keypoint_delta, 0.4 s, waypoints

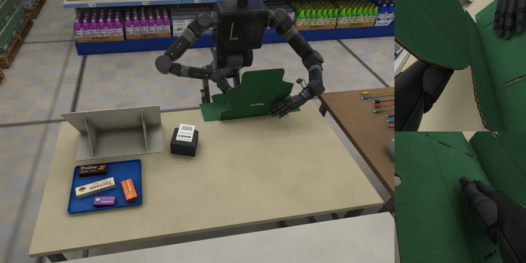R 253 1090 1312, 13 99 -9, 86 -15 -48, 30, tips 55 104 75, 27 142 98, 4 154 101, -18 143 99, -40 122 87. L 491 1026 1167, -25 96 -9, 90 27 34, 31, tips 61 -102 74, 27 -143 97, 4 -153 102, -17 -145 98, -40 -120 88. Base. Camera 1843, 2 71 71, 100 -2 0

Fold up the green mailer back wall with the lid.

R499512497499496504475506516t500500500i501498501m496483515r501497504l500503496 L513531455481498488494493485t496498500m501500501r500500500l499498497 B500500500
